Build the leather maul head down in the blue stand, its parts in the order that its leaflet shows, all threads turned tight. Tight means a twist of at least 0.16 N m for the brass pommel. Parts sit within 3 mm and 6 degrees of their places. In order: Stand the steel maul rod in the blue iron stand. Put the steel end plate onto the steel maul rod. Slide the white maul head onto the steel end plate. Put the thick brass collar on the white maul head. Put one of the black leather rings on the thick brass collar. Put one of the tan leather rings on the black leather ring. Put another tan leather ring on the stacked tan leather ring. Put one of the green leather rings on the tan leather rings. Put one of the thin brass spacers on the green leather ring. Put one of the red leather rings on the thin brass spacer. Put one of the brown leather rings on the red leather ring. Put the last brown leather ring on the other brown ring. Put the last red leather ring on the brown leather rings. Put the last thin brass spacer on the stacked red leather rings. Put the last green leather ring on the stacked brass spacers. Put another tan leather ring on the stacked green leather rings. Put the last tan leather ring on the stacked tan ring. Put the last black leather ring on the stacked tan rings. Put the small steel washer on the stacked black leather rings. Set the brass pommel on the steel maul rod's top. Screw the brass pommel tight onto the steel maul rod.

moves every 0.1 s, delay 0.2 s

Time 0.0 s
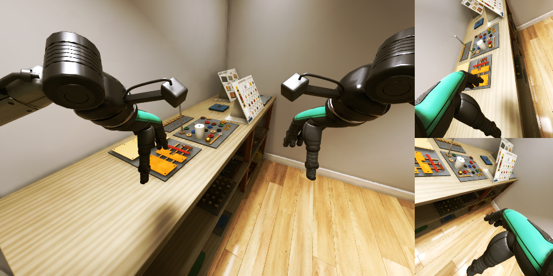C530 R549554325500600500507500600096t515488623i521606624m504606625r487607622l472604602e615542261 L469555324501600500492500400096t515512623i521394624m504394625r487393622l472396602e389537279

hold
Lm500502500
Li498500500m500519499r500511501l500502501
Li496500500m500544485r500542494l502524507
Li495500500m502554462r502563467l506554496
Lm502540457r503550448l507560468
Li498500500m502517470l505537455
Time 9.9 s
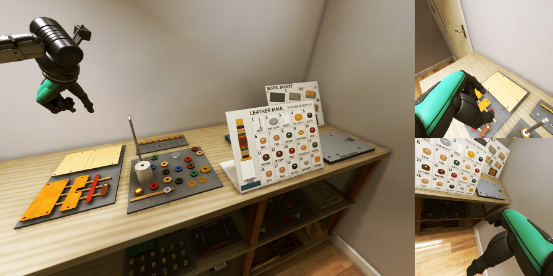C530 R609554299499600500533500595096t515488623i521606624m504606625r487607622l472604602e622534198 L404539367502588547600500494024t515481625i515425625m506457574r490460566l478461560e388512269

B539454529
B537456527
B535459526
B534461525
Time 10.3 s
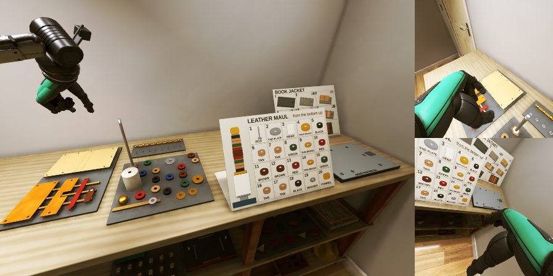C530 R609554299499600500532500595096t515488623i521606624m504606625r487607622l472604602e619534195 L404539367502588547600500494024t515481625i515425625m506457574r490460566l478461560e386512269

B531464523
B529466521
B526468519
B524471518
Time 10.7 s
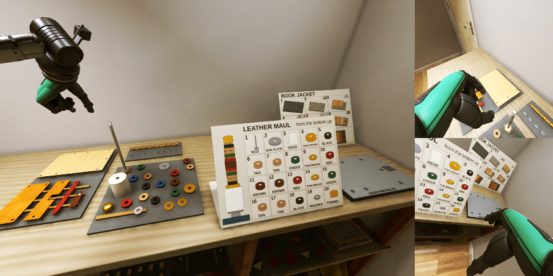C530 R609554299499600500533500595096t515488623i521606624m504606625r487607622l472604602e622534198 L404539367502588547600500494024t515481625i515425625m506457574r490460566l478461560e388512269

B521475516
B519478514
B517480512
B514483510
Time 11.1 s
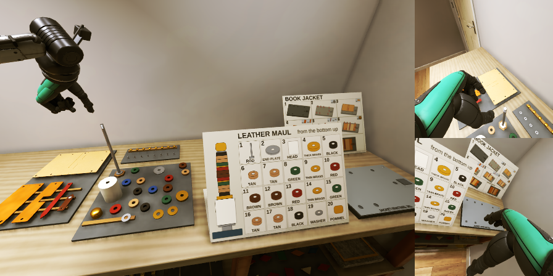C530 R609554299499600500533500595096t515488623i521606624m504606625r487607622l472604602e620534197 L404539367502588547600500494024t515481625i515425625m506457574r490460566l478461560e387512269

B511486508
B508490506
B506493505
hold
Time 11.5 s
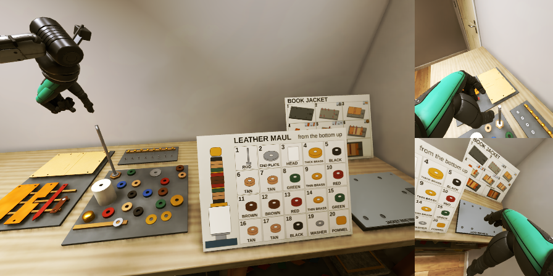C530 R609554299499600500533500595096t515488623i521606624m504606625r487607622l472604602e621534198 L404539367502588547600500494024t515481625i515425625m506457574r490460566l478461560e388512269

hold
B500500500
B501498501
B502497501
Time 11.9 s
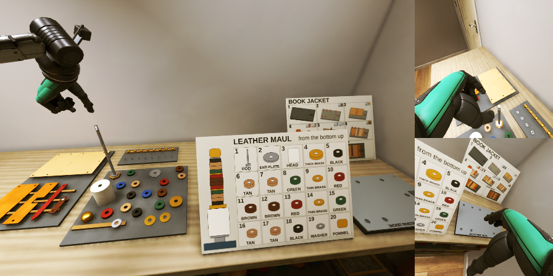C530 R609554299500600500532500595096t515488623i521606624m504606625r487607622l472604602e622534198 L404539367503588547600500494024t515481625i515425625m506457574r490460566l478461560e388512269

B503497502
B503497502
B504496503
B504495503
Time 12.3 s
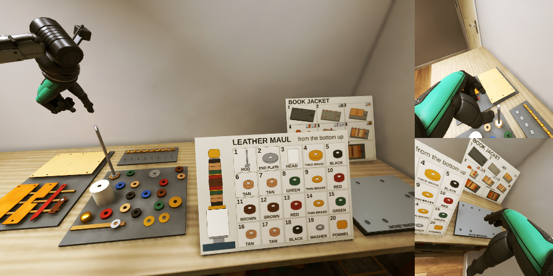C530 R609554299499600500533500595096t515488623i521606624m504606625r487607622l472604602e621534198 L404539367502588547600500494024t515481625i515425625m506457574r490460566l478461560e388512269

B504494504
B505494504
B506493504
B506493504
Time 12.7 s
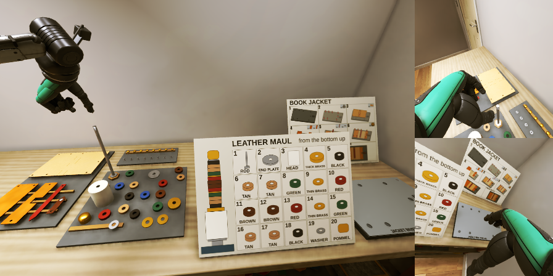C530 R609554299499600500533500595096t515488623i521606624m504606625r487607622l472604602e622534198 L404539367503588547600500494024t515481625i515425625m506457574r490460566l478461560e388512269

B506492504
B506492505
B506492505
B507492505
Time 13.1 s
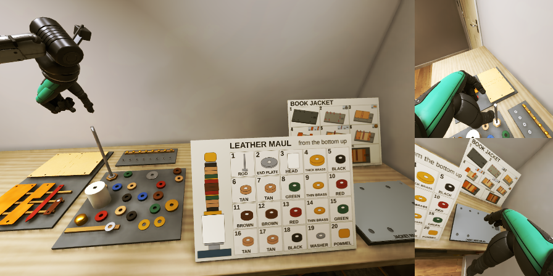C530 R609554299500600500532500595096t515488623i521606624m504606625r487607622l472604602e622534198 L404539367503588547600500494024t515481625i515425625m506457574r490460566l478461560e388512269

B507492505
B507492505
B507491505
B507491505
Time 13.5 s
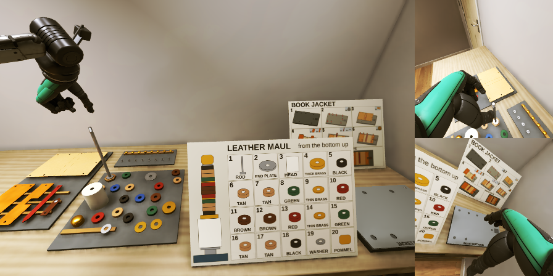C530 R609554299499600500532500595096t515488623i521606624m504606625r487607622l472604602e622534198 L404539367503588547600500494024t515481625i515425625m506457574r490460566l478461560e388512269

B507492506
B507492505
B507492505
B506492505
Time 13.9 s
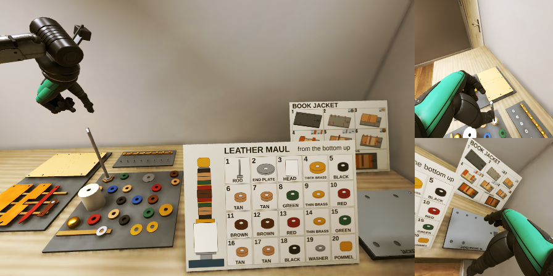C530 R609554299499600500533500595096t515488623i521606624m504606625r487607622l472604602e622534198 L404539367503588547600500494024t515481625i515425625m506457574r490460566l478461560e388512269

B506493505
B505493504
B505494504
B505494504
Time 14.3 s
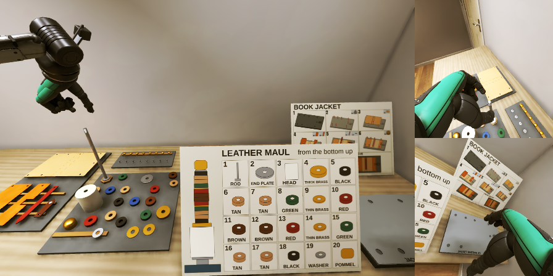C530 R609554299499600500533500595096t515488623i521606624m504606625r487607622l472604602e621534198 L404539367502588547600500494024t515481625i515425625m506457574r490460566l478461560e388512269

B505495503
B504495502
B503496502
B503496502
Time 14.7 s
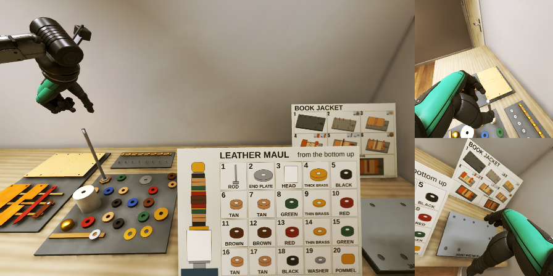C530 R609554299499600500533500595096t515488623i521606624m504606625r487607622l472604602e622534198 L404539367503588547600500494024t515481625i515425625m506457574r490460566l478461560e388512269

B502497502
hold
B501499501
hold
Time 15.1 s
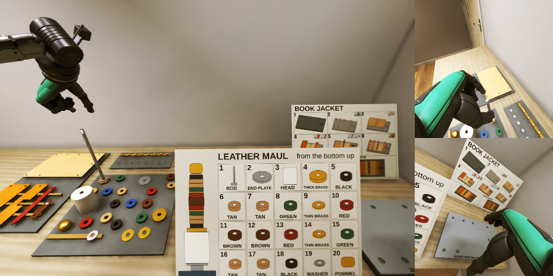C530 R609554299499600500533500595096t515488623i521606624m504606625r487607622l472604602e622534198 L404539367502588547600500494024t515481625i515425625m506457574r490460566l478461560e388512269

hold
hold
hold
hold
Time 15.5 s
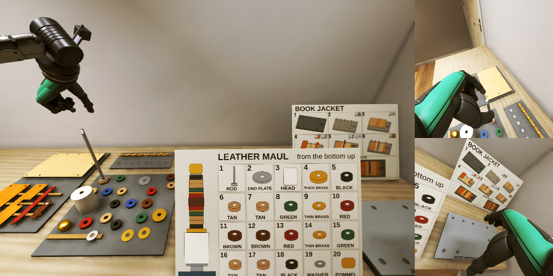C530 R609554299499600500533500595096t515488623i521606624m504606625r487607622l472604602e622534198 L404539367503588547600500494024t515481625i515425625m506457574r490460566l478461560e388512269

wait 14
L490508500500499500500
L480517500
L480524499500499500500
L487524499
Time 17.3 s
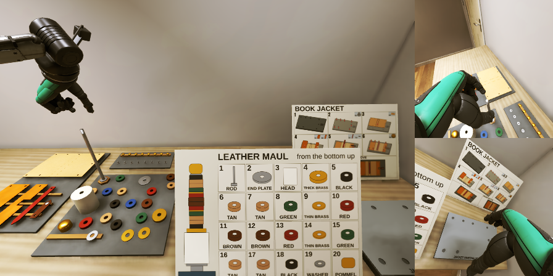C530 R609554299499600500533500595096t515488623i521606624m504606625r487607622l472604602e622534198 L401541367502588547600500495024t515481625i515425625m506457574r490460566l478461560e386514268

L495515500
L499505500
hold
hold
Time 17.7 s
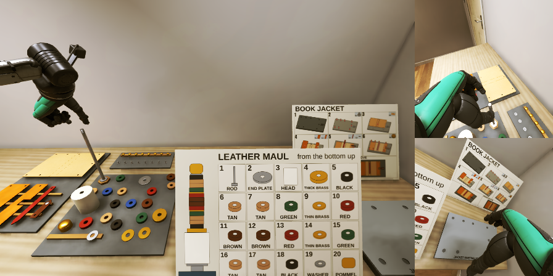C530 R609554299500600500532500595096t515488623i521606624m504606625r487607622l472604602e622534198 L397549367502588547600500495024t515481625i515425625m506457574r490460566l478461560e384517267

L499506502t500496500i500501501
L498514505t500494500i500504501
L498520505t500494500
L499522503i500507500e499503500
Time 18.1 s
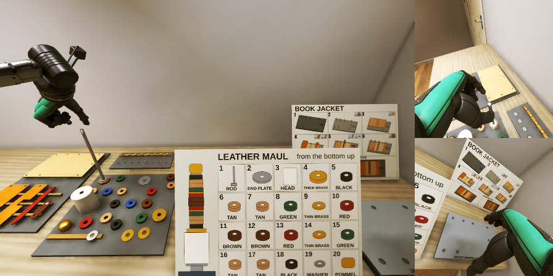C530 R609554299499600500533500595096t515488623i521606624m504606625r487607622l472604602e622534198 L397551368502588547600500495022t515479625i515425626m506457574r490460566l478461560e384518268

L499521500t501493498i501508498m500500499r500500499l501500499
L500516499t500499500i500503500m500499500r499500500l501500500
L500510499
L500503500m500500501
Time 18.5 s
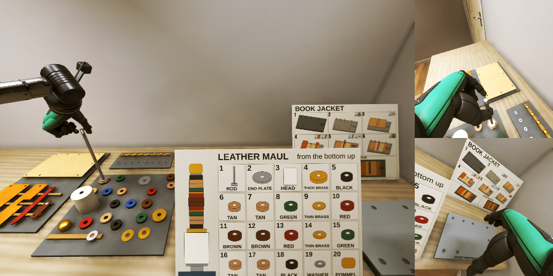C530 R609554299499600500533500595096t515488623i521606624m504606625r487607622l472604602e622534198 L396559369502588547600500495013t515473624i515433625m506457574r490460566l479461559e384519268

hold
Lr501500500
Lt500497500i500505500
Lt500494500i500507500
Li500508500
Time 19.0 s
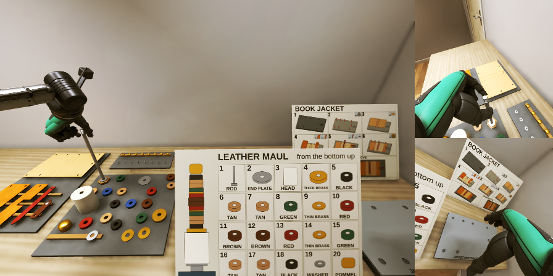C530 R609554299499600500533500595096t515488623i521606624m504606625r487607622l472604602e622534198 L396561369502588547600500496014t515473625i515432626m506457574r490460566l479461560e384520268

Lt500495500i501508500
Lt500495500i501508500
Lt500495500i501508499
Lt500497500i501505499
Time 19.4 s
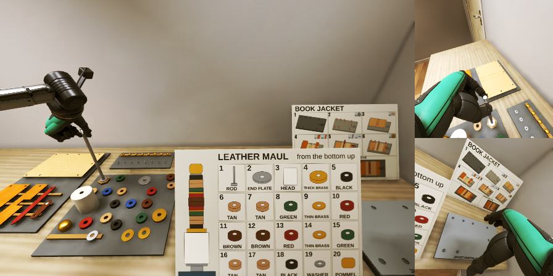C530 R609554299499600500533500595096t515488623i521606624m504606625r487607622l472604602e622534198 L396561369502588547600500496004t515467625i516441626m506457574r490460566l479461560e384520268

Lt500493498i501509497m500500499r500500499
Lt501486495i502515495m500500497r500500497l500500498
Lt502481493i503519492
Lt502482493m500500497r500500497l501500497
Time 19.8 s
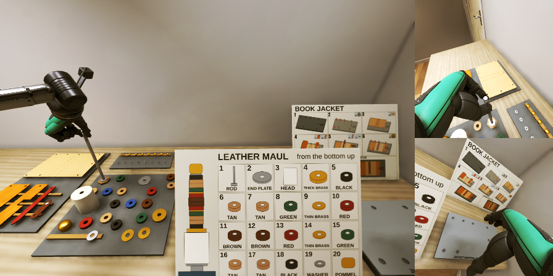C530 R609554299499600500533500595096t515488623i521606624m504606625r487607622l472604602e622534198 L396561369502588547600500496000t515466625i516445626m506457574r491460566l479461559e384520268

L500497500t502481493i503520492m500500497r500500497
L500493500t502484495i503517494m500500497l501500497
L500488500t502486495i500515494m500500497r500500497
L501485499t502493498i498509496m500500497r499500497l500500498
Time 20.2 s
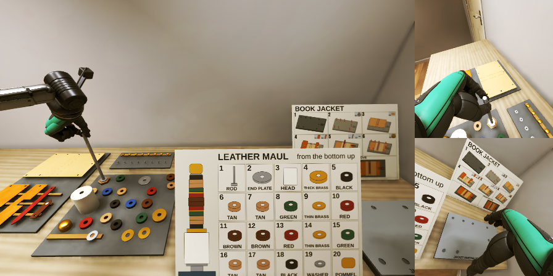C530 R609554299499600500533500595096t515488623i521606624m504606625r487607622l472604602e622534198 L396561369502588547600500496000t514464624i518446626m506457570r491460562l479461556e384520268

L504477500500502500500t503491497i501511495m500500497l500500498
L507471501500504500500t503488496i502513495m500500497r500499498l500500498
L509475500500505500500t504487495i503514494m500500497r500499498l500499498
L512484500500505500500t504486495i503515493m500499498
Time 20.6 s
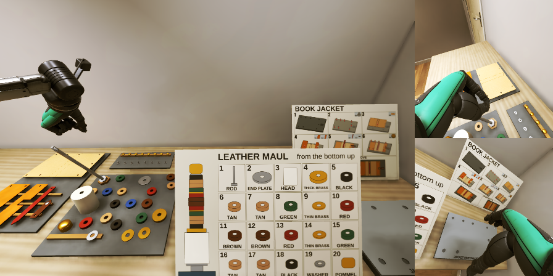C530 R609554299499600500533500595096t515488623i521606624m504606625r487607622l472604602e622534198 L397555369502588547600500494000t513460623i517451625m506456566r490460559l479461554e384519268

L518492501500508500500t504484494i503515493m500499498r500499499l500499499
L524497502500511500500t503492498i501507497m500499497r500499498l500499498
L528500502500514500500t503498500i501501500m500499499r500499499l500499499
L531500501500515500500i501501500m500500502r499499501l500499501
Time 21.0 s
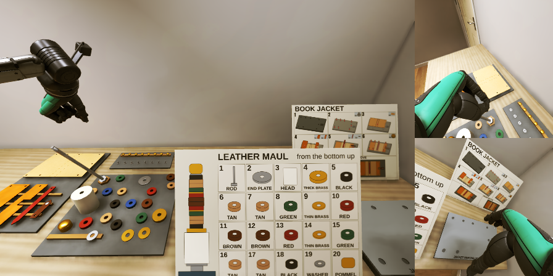C530 R609554299499600500533500595096t515488623i521606624m504606625r487607622l472604602e622534198 L402547369506588546599500486000t512460623i517452624m506456563r490459557l479460552e385517268

L534500501500516499500t503498499m500501504r499499503l500500503
L537500502500517499500t502498499m500501504r500500503l501501503e502497501
L540500502500519500500m500500503r500500502e504495503
L541499502500519500500i500502499m500500502r500500501e505495504
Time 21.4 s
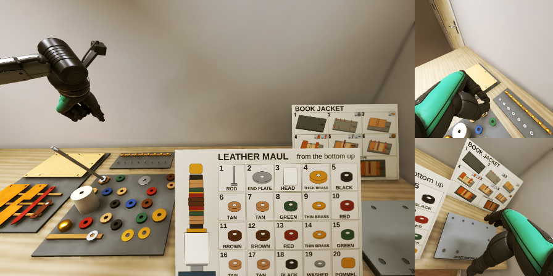C530 R609554299499600500533500595096t515488623i521606624m504606625r487607622l472604602e622534198 L418547370518588543592500462000t513461624i518450625m506456565r490458558l478459553e386517269

L541500502500519500500r500500501l500500501
L540500503500519499500m500500501
L540500503500519499500
L540500503500519500500
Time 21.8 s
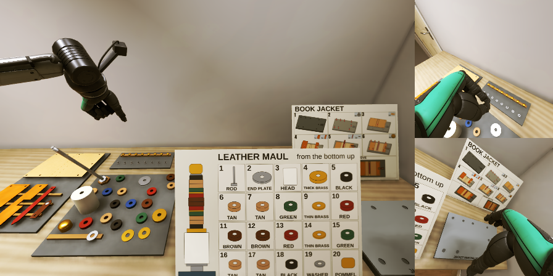C530 R609554299499600500533500595096t515488623i521606624m504606625r487607622l472604602e622534198 L433547370527589538581501441000t513462624i518452624m506456567r490458560l479460554e387515271

L540500502500519500500i500499500e509497509
L541499502500519499500e510496509
L541499503500519499500e511498511
L540500503500519500500e513499513
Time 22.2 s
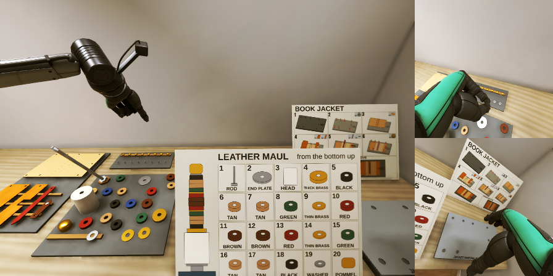C530 R609554299500600500533500595096t515488623i521606624m504606625r487607622l472604602e622534198 L453547371537589527558500419000t513463624i518453624m506456568r490458560l478460555e392514275

L540500503500519500500e514499513
L541500503500519499500t501497499e515501514
L541500503500519499500i500498500e516501514
L541500503501519500500
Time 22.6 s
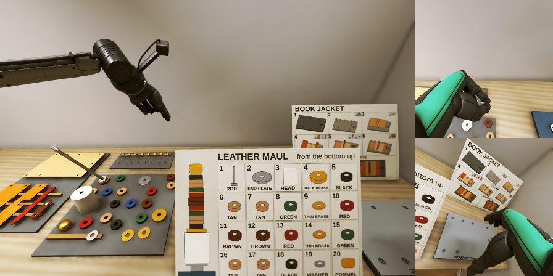C530 R609554299500600500533500595096t515488623i521606624m504606625r487607622l472604602e622534198 L471547372543589515533500406000t513463624i518453624m506456568r490458560l478460555e398514281

L541500503501519500500
L541500503500519499500
L541499503500518499500i500498500
L541500503500518500500
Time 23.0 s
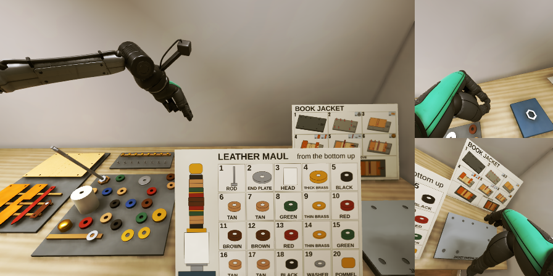C530 R609554299500600500533500595096t515488623i521606624m504606625r487607622l472604602e622534198 L487547372546589504509500400000t513463624i518453624m506456568r490458560l478460555e405515287

L542500503500519500500e531508517
L541500502500518499500t501497499e533507516
L537500502500516499500i500498500
L533500502500515500500
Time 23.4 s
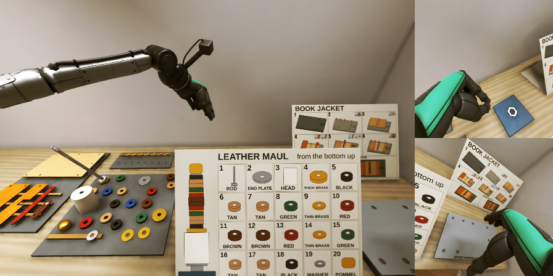C530 R609554299500600500532500595096t515488623i521606624m504606625r487607622l472604602e622534198 L504547373545589491482499402000t513463624i518453624m506456568r490458560l478460555e417518294

L531500502501514500500
L528501502501513500500t501498499
L521506501500510500500
L514510501500506500500
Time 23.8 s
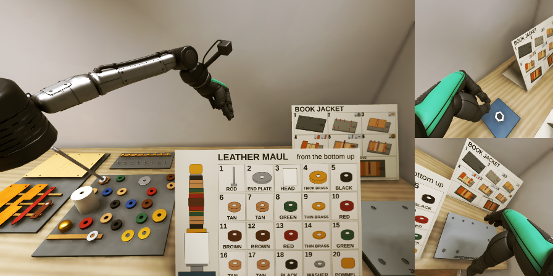C530 R609554300500600500533500595096t515488623i521606624m504606625r487607622l472604602e622534198 L521548373542589480457500410000t513463623i518453624m506456568r490458560l478460555e435523300

L510511501500504499500
L509507500500504499500
L505504500
hold
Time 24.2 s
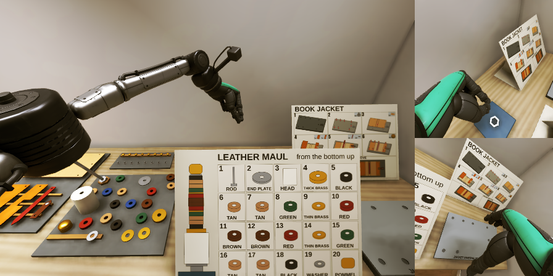C530 R609554300500600500533500595096t515488623i521606624m504606625r487607622l472604602e622534198 L527552374540588476449500414000t513463623i518453624m506456568r490458560l478460555e441527301

hold
hold
hold
hold
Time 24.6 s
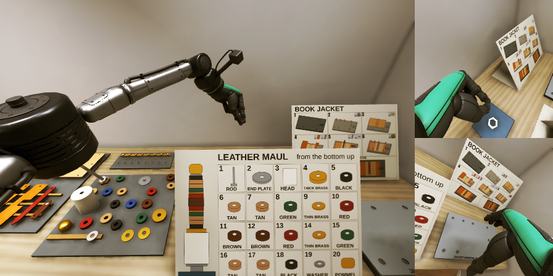C530 R609554300499600500533500595096t515488623i521606624m504606625r487607622l472604602e622534198 L528552374540588475448500415000t513463623i518453624m506456568r490458560l478460555e442527302

hold
L500499500
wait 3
L486497499500495501500t501499500i500495501m500500501r500500501
L471495498500490502500t501508501i499484503m500501503r500500502l501501502e466487495
L457492497499486502500t501517501i499475503m500501505l501502503
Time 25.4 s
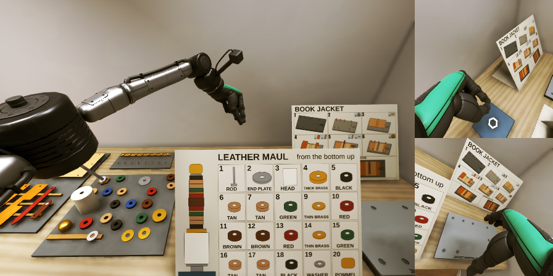C530 R609554300499600500532500595096t515488623i521606624m504606625r487607622l472604602e622534198 L526552374540588476450499413000t513464623i518453624m506456568r490458560l478460555e439526301

L450492496499484502500t501518500i498474501m500500505r500500502l501501503
L446491496499483503500i498480499r500500502l500500502
L445492496499483503500i498493498r500500502l500500502
L446492495498482503500t501501501r500500502e463486479
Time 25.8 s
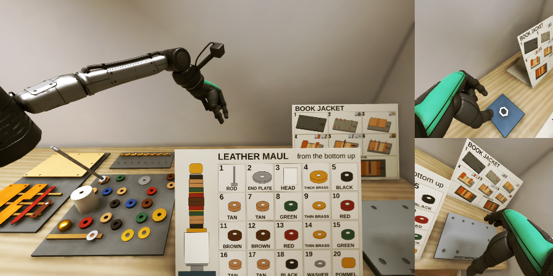C530 R609554299499600500532500595096t515488623i521606624m504606625r487607622l472604602e622534198 L509549373542589484468498405022t514480624i517428627m506457573r490459563l479461558e425521298

L447492494498482503500
L448493494499482504500r500501501
L449494493499482504500t500499500
L451495493498481503500i500501500r500501501e477493480
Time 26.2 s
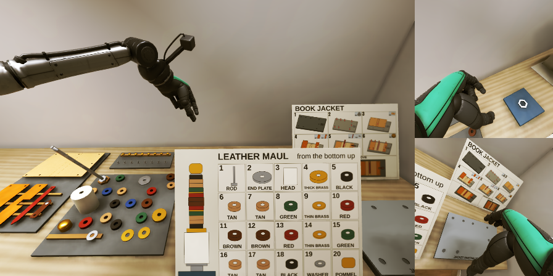C530 R609554299499600500532500595096t515488623i521606624m504606625r487607622l472604602e622534198 L483545371541591495498495400027t515482625i515424626m506456574r490459565l479461559e405516287

L453496493498481503500t500499500e480493480
L455496492499482504500t500499500
L456497492499482504500
L458497492498482503500
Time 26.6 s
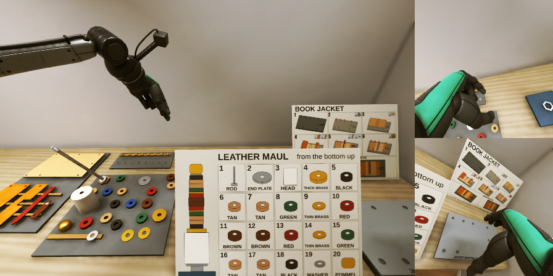C530 R609554299499600500532500595096t515488623i521606624m504606625r487607622l472604602e622534198 L463544368537593504525494403026t515481625i515425626m506456574r490460566l479461559e395514279

L460498491498482503500
L461499490498482504500e489498486
L463500490499481504500e491497487
L465500489499481504500
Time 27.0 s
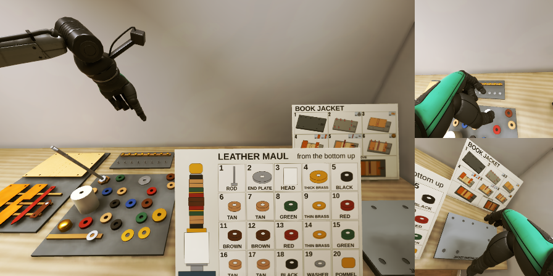C530 R609554299499600500532500595096t515488623i521606624m504606625r487607622l472604602e622534198 L447543366532594511547494412025t515481625i515425626m506456574r490460566l479461559e391514274

L466502489498482503500
L464502488498483503500
L460504486499483503500
L455505483499484503500
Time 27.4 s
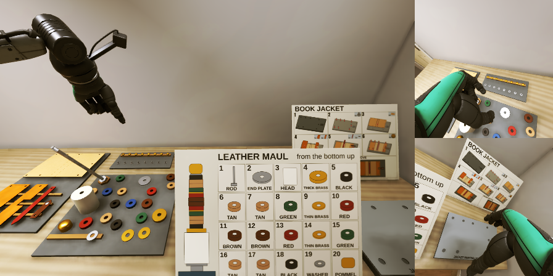C530 R609554299499600500532500595096t515488623i521606624m504606625r487607622l472604602e622534198 L429544361523596517572495431025t515481625i515425626m506456574r490460566l479461559e385515268

L451506482499485503500e485510480
L451507482498484503500
L455508484498483503500
L462509487498482503500
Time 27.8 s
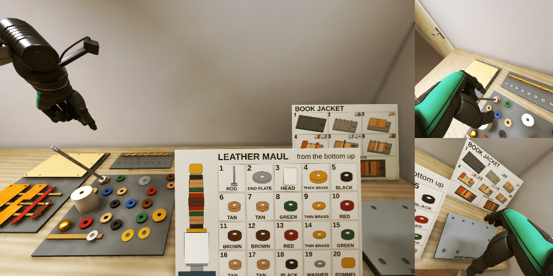C530 R609554299499600500532500595096t515488623i521606624m504606625r487607622l472604602e622534198 L409546354515597521586497450025t515481625i515425626m506456574r490460566l479461559e379520260

L469509491499482503500
L476510494499487503500
L482511497499494502500
L490507499500498501500
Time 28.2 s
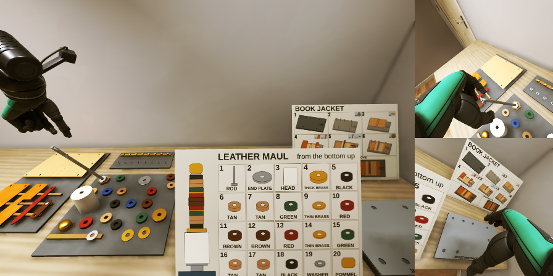C530 R609554299499600500533500595096t515488623i521606624m504606625r487607622l472604602e622534198 L395551350507597522596500471025t515481625i515425626m506456574r490460566l479461559e377523257

hold
L500500500500500500500
hold
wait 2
L496506499t500495500i499506500
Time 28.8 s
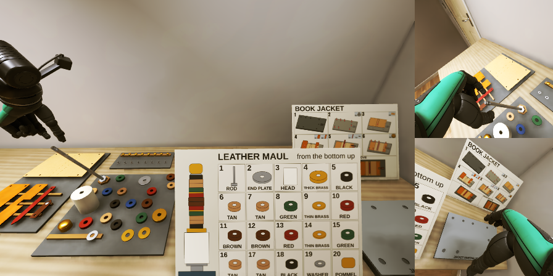C530 R609554299499600500533500595096t515488623i521606624m504606625r487607622l472604602e622534198 L392553349506597522596500473025t515481625i515425626m506456574r490460566l479461559e376524257

L492513499
L492519499t500495500i500506500
L494521499t500495500i500504500
L497521499t500496499i500506499
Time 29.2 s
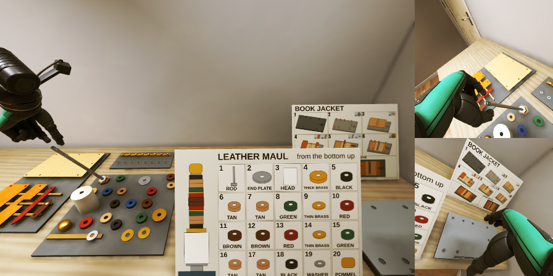C530 R609554299499600500532500595096t515488623i521606624m504606625r487607622l472604602e622534198 L390556349506597522596500473019t515477625i515430626m506456574r490460566l479461559e376526256

L499517499t500498500i500502500
L500509500t500499500e500499499
L500503500i500499500
hold
